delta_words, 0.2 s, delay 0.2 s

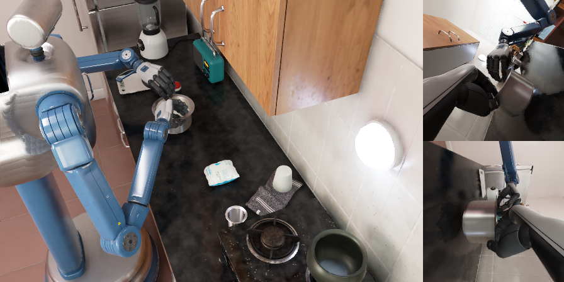R -169 1275 1468, 63 58 52, -48 -24 85, 1, tips 22 58 175, 30 75 178, 5 85 177, -18 75 173, -39 78 155. L -251 1266 1621, 63 72 -29, -36 60 71, 5, tips 22 -59 175, 30 -83 178, 5 -86 178, -18 -80 173, -39 -83 155. Camera 1406, -2 70 72, 100 3 0

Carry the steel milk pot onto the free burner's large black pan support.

R right 1 up 17 near 1 tipaway 0 close 1t501522491i498483493m500494497r500500500l500500500 L left 1 up 17 away 1 tipaway 0 close 5t502477491i499513495m500507497r500500500l500500500
